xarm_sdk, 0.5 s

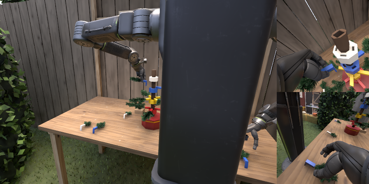R 278 -253 80, -51 -1 -86, -1 100 0, 46, tips 13 10 105, 20 68 105, 5 68 105, -8 34 55, -18 33 50. L 461 342 322, 0 -16 -99, -100 1 0, 7, tips 13 -27 105, 21 -46 106, 5 -48 105, -8 -36 47, -18 -35 42. Base. Camera -491 27 541, 90 33 -29, 34 -94 0
right.set_servo_cartesian([278.3, -253.2, 80.2, -179.8, -30.4, -179.8])
right.set_gripper_position(480)
right.move_thumb(12.6, 10.1, 104.6)
right.move_index(20.4, 68.2, 105.0)
right.move_middle(5.4, 68.2, 104.9)
right.move_ring(-8.2, 33.9, 55.4)
right.move_little(-18.0, 32.7, 49.9)
left.set_servo_cartesian([461.1, 341.9, 321.8, 179.9, -8.9, -90.4])
left.set_gripper_position(75)
left.move_thumb(12.7, -27.3, 105.1)
left.move_index(21.0, -46.1, 106.0)
left.move_middle(4.9, -47.9, 105.1)
left.move_ring(-8.2, -36.2, 46.8)
left.move_little(-18.3, -35.2, 42.4)
base.move(0.0, 0.0, 0.0)

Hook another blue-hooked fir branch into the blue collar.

right.set_servo_cartesian([260.4, -246.2, 49.0, -179.8, -30.4, -179.8])
right.set_gripper_position(349)
right.move_thumb(12.7, 17.1, 104.6)
right.move_index(20.4, 60.9, 105.0)
right.move_middle(5.4, 61.4, 104.9)
right.move_ring(-8.3, 34.0, 54.6)
right.move_little(-17.3, 32.7, 49.3)
left.set_servo_cartesian([460.3, 313.5, 323.4, 181.4, -9.5, -85.9])
left.set_gripper_position(0)
left.move_thumb(15.7, -43.9, 99.8)
left.move_index(18.1, -37.1, 102.7)
left.move_middle(4.3, -41.1, 101.6)
left.move_ring(-8.3, -35.9, 47.0)
left.move_little(-18.0, -35.2, 42.4)
base.move(0.0, -0.1, 0.0)
